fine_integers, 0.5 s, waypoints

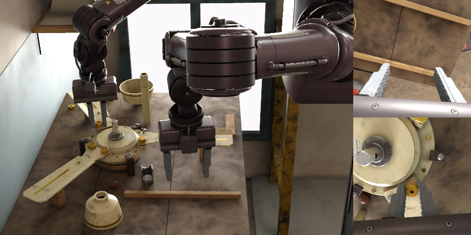R 595 -145 78, 0 0 -100, 98 19 0, 19. L 346 169 142, 0 -1 -100, -98 -18 0, 67. Base. Camera 290 1168 861, 6 -86 -50, -100 -6 -3
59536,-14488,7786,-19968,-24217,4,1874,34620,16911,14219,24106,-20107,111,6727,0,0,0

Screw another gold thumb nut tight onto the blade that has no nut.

59497,-14500,7795,-28713,-12678,9,989,34546,16835,14233,24101,-20103,122,6727,-21,3,-1
